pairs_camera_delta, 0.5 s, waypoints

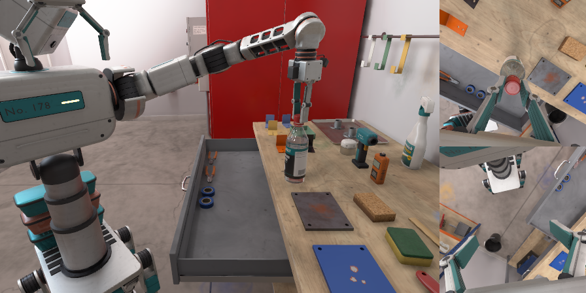R -340 -192 592, 3 92 39, 73 -29 62, 144. L 272 -105 869, 3 92 39, 31 36 -88, 33. Camera 650, -3 -92 -39

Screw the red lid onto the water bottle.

R: position x=+1 y=+0 z=+0 grip=+1 | L: position x=+0 y=+5 z=+3 rotation rx=+2.1 ry=+51.1 rz=+22.1 grip=-33
